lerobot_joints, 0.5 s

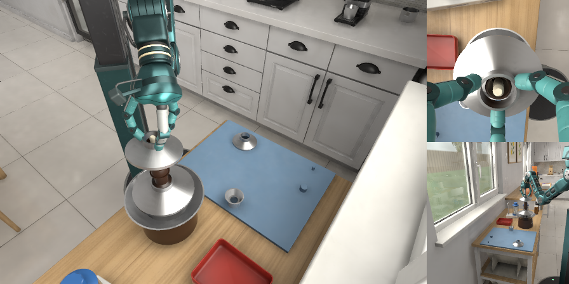R joints 97 44 101 5 -97 160, 0 -543 346, -18 -15 -97, -20 97 -12, 42, tips 0 -30 152, 27 15 152, -24 14 151. Torso joints 716. Base. Camera 29 -981 750, 16 69 -71, 98 -22 0
{"j1.pos": 96.9, "j2.pos": 43.8, "j3.pos": 101.0, "j4.pos": 4.6, "j5.pos": -97.0, "j6.pos": 160.4, "grip.pos": 29, "thumb_x.pos": 0.0, "thumb_y.pos": -29.8, "thumb_z.pos": 151.5, "index_x.pos": 26.7, "index_y.pos": 15.4, "index_z.pos": 151.6, "middle_x.pos": -24.1, "middle_y.pos": 13.9, "middle_z.pos": 151.4, "t1.pos": 715.9, "forward.pos": 0.0, "left.pos": 0.0, "turn_left.pos": 0.0}

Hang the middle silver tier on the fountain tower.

{"j1.pos": 95.7, "j2.pos": 38.0, "j3.pos": 102.4, "j4.pos": 2.4, "j5.pos": -90.4, "j6.pos": 159.1, "grip.pos": 19, "thumb_x.pos": 1.0, "thumb_y.pos": -7.8, "thumb_z.pos": 141.5, "index_x.pos": 2.6, "index_y.pos": -6.6, "index_z.pos": 135.5, "middle_x.pos": -6.1, "middle_y.pos": 4.9, "middle_z.pos": 143.4, "t1.pos": 715.9, "forward.pos": -0.1, "left.pos": 0.0, "turn_left.pos": 0.0}
